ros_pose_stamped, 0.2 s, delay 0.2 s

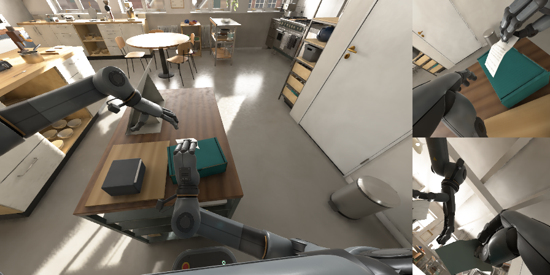R 443 33 1042, 95 -15 -28, 29 8 95, 0, tips 17 42 123, 24 55 124, 6 53 124, -13 50 120. L 563 164 1023, -4 14 -99, -22 96 15, 96, tips 17 37 106, 32 -130 106, 6 -131 107, -21 -131 104. Base. Camera 130 -7 1413, 69 -6 -72, -9 -100 0
right_pose: {position: {x: 0.4433, y: 0.0326, z: 1.0423}, orientation: {x: 0.573, y: 0.558, z: 0.359, w: 0.481}}
right_gripper: {position: 0.0000}
right_thumb: {thumb_x: 0.0166, thumb_y: 0.0416, thumb_z: 0.1231}
right_index: {index_x: 0.0242, index_y: 0.0552, index_z: 0.1243}
right_middle: {middle_x: 0.0056, middle_y: 0.0530, middle_z: 0.1243}
right_ring: {ring_x: -0.0128, ring_y: 0.0496, ring_z: 0.1201}
left_pose: {position: {x: 0.5629, y: 0.1636, z: 1.0230}, orientation: {x: 0.112, y: -0.991, z: -0.072, w: 0.013}}
left_gripper: {position: 0.0960}
left_thumb: {thumb_x: 0.0169, thumb_y: 0.0368, thumb_z: 0.1065}
left_index: {index_x: 0.0318, index_y: -0.1296, index_z: 0.1063}
left_middle: {middle_x: 0.0056, middle_y: -0.1308, middle_z: 0.1074}
left_ring: {ring_x: -0.0205, ring_y: -0.1311, ring_z: 0.1039}
base: {forward: 0.0000, left: 0.0000, turn_left: 0.000}

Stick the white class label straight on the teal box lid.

right_pose: {position: {x: 0.4511, y: 0.0070, z: 1.0338}, orientation: {x: 0.585, y: 0.504, z: 0.371, w: 0.516}}
right_thumb: {thumb_x: 0.0176, thumb_y: 0.0485, thumb_z: 0.1209}
right_index: {index_x: 0.0242, index_y: 0.0490, index_z: 0.1223}
right_middle: {middle_x: 0.0056, middle_y: 0.0491, middle_z: 0.1223}
right_ring: {ring_x: -0.0129, ring_y: 0.0495, ring_z: 0.1200}
left_pose: {position: {x: 0.5628, y: 0.1639, z: 1.0226}, orientation: {x: 0.112, y: -0.991, z: -0.073, w: 0.013}}
left_thumb: {thumb_x: 0.0170, thumb_y: 0.0369, thumb_z: 0.1064}
left_index: {index_x: 0.0319, index_y: -0.1302, index_z: 0.1066}
left_middle: {middle_x: 0.0056, middle_y: -0.1302, middle_z: 0.1077}
left_ring: {ring_x: -0.0203, ring_y: -0.1311, ring_z: 0.1040}
